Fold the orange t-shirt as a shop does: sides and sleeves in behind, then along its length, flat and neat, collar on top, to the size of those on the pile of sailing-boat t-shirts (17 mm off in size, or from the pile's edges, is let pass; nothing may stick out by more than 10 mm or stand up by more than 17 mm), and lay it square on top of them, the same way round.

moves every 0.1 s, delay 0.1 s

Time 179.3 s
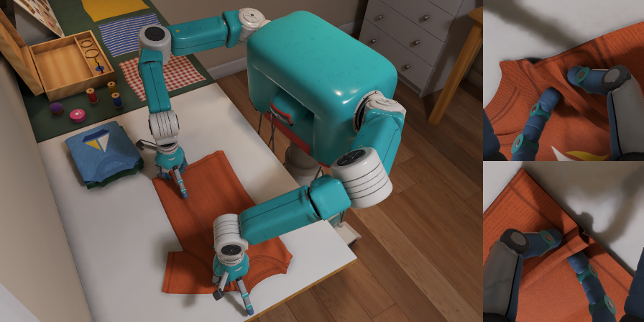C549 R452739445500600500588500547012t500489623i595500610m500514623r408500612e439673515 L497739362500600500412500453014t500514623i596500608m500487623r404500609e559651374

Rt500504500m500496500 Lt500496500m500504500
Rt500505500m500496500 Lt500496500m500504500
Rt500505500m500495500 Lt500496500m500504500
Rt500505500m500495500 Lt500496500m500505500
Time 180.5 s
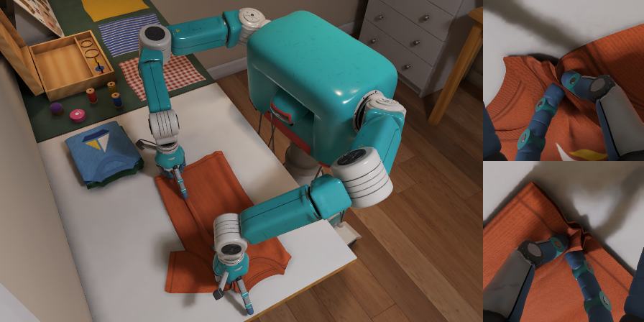C549 R453739445500600500588500547001t500496624i591500613m500510624r409500613e439672515 L497738362500600500412500453001t500507624i594500610m500493624r407500611e559651374

Ri494500504 Li495500504r505500504
Ri496500503r505500503 Li495500504r506500504
Rr506500503 Li494500504r506500504
Ri498500501r506500503 Li494500504r506500504
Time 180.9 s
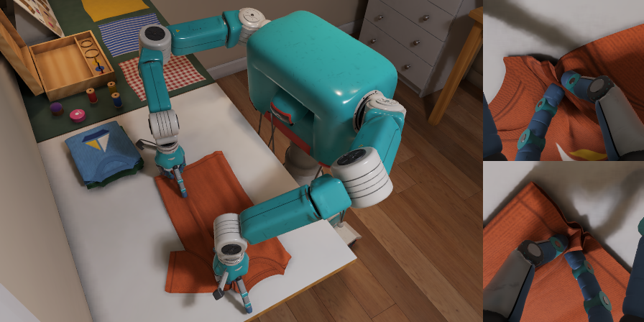C549 R453739445500600500588500547001t500496624i585500618m500510624r415500617e439672515 L496738362500600500412500453001t500507625i589500614m500492624r412500615e559651374

Ri499500500r506500503 Li494500504r506500503
Rr506500503 Li494500503r505500503
Ri498500501 Li494500503r504500502
Ri496500502 Lr504500502
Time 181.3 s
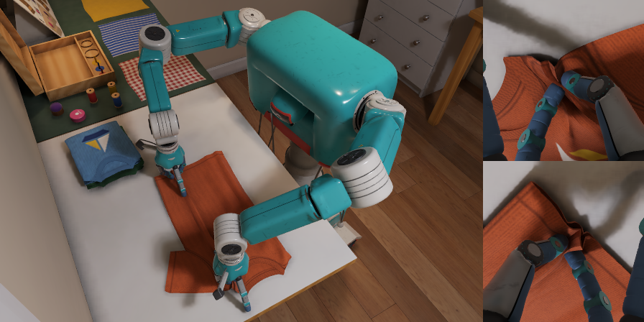C549 R453739445500600500588500547001t500496624i583500618m500510624r421500620e439672515 L496738362500600500412500453001t500507625i582500619m500492624r419500619e559651374

Ri495500503 Li495500502
hold
Ri497500501 Lr503500501
R500501500 L501501500
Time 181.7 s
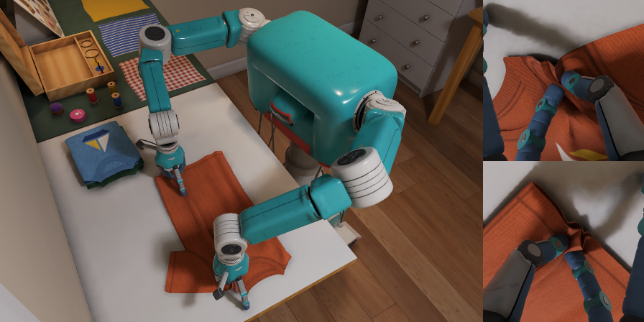C549 R453739445500600500588500547001t500496624i579500621m500510625r423500621e439672515 L496738362500600500412500453001t500507625i576500621m500492624r422500621e559651374

R500497500 L501498500
R500494501i498500501 L502494500
R500491501 L502491501
R502488502 L502488501
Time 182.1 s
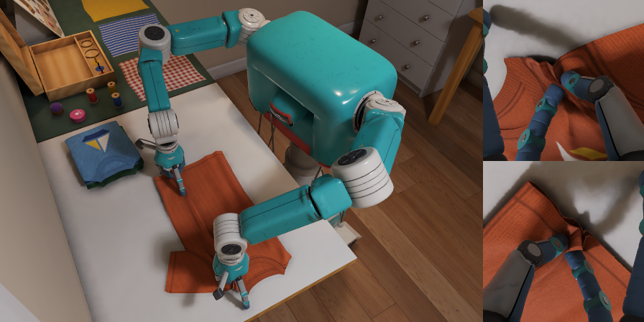C549 R452737445500600500588500547001t500496625i577500621m500510625r424500621e439672515 L497737362500600500412500453001t500506625i575500622m500492625r424500621e560651375

R505487503500500499500 L504487502
R507487503 L507486503501500499500
R507486504501500499500 L508486504501500498500
R507485505501500499500 L507486504501500498500
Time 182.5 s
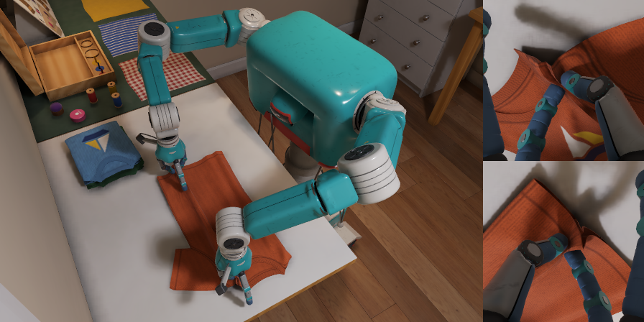C549 R454732446501600501588499547001t500496625i575500622m500510625r424500622e439670516 L499732363501600501412501453001t500506625i575500622m500492625r424500621e562648375

R507485505501500498500 L507485504
R506487504 L507487503501500499500
L505492502
hold
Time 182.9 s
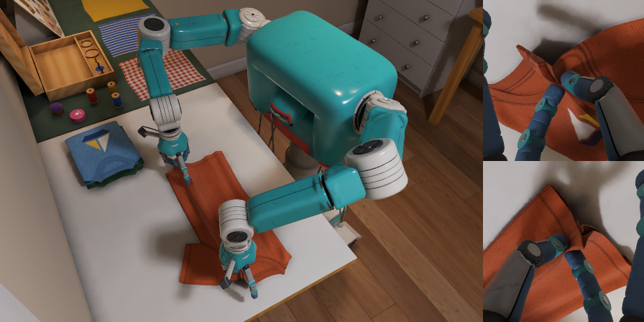C549 R457727447503600502588496547001t500496625i575500622m500510625r424500622e439667517 L501727364503600502412504453001t500506625i575500622m500492625r424500621e565645375

hold
hold
hold
R508490504501500498500 L507490504500500498500
R515481508502500497500 L514481507501500497500
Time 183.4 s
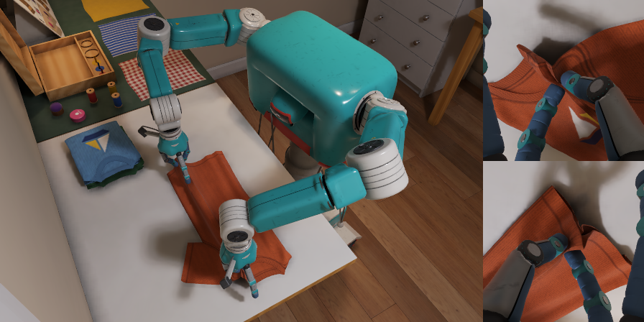C549 R457727447503600502588496547001t500496625i575500622m500510625r424500622e439667517 L502727364503600502412504453001t500506625i575500622m500492625r424500621e565645375

R518477511502500496500 L518477509502500496500
R518478510502500496500e501489503 L519478509502500496500
R516479510502500496500e501488503 L517479509502500496500e512487504
R516479510502500496500e501489504 L518479509502500496500
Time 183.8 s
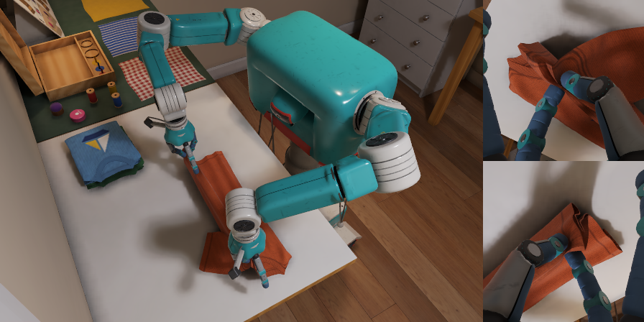C549 R464719451509599505588490547001t500496624i575500622m500510625r424500622e439663519 L508719368508600504412509453001t500506625i575500622m500492625r424500621e570640375

R518480510502500496500 L518480509502500496500
R518482510502500497500 L518482509502500496500e515496499
R518484509502500497500 L518483509502500496500e516501496
R518484509502500497500 L518483510502500497500
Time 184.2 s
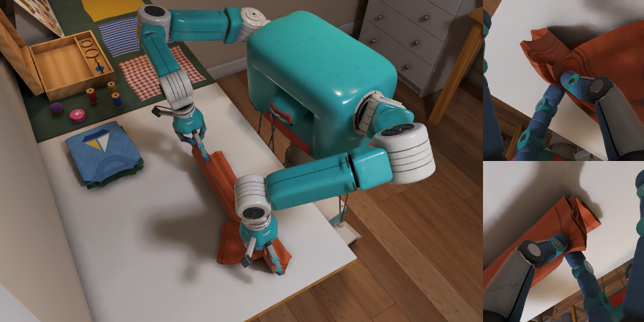C549 R471711455514599508587484547001t500496624i575500622m500510625r424500622e440659520 L516711371514599507413516453001t500506624i575500622m500492625r424500621e576636376

R518484510502500497500 L518483510502500497500
R518484510502500497500 L518483510501500497500
R518484510502500497500 L518484510501500497500
R517485510501500497500 L517485509502500497500
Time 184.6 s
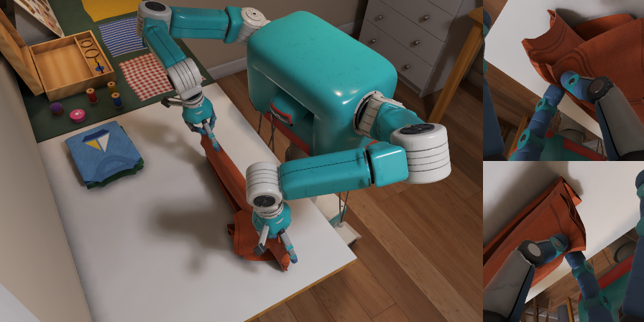C549 R479704459519598510586479546001t500496624i575500622m500510625r424500622e440656521 L523704376518598510414521454001t500506624i575500622m500492625r424500621e583635376

R511490506501500498500 L511490506
L504496502500500499500
R500498500
hold
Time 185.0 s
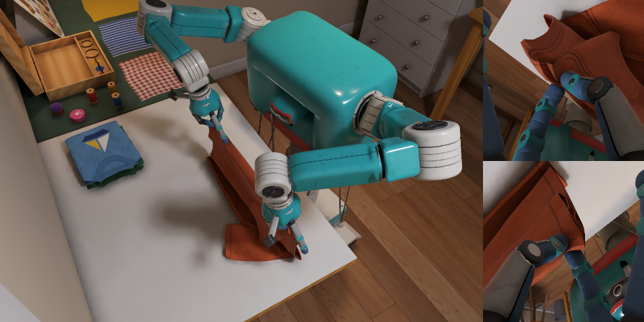C549 R483701462521597512585476546001t500496624i575500622m500510625r424500622e441654521 L528700378521597511414524454000t500506624i575500622m500492625r424500621e587634376

L501498501
hold
hold
hold
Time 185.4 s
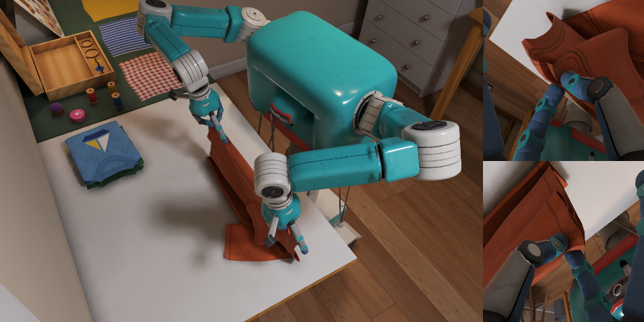C549 R483700462521597512585475546001t500496624i575500622m500510625r424500622e441654521 L528700378521597511414524454000t500506624i575500622m500492625r424500621e587633376

hold
R501499501
hold
hold
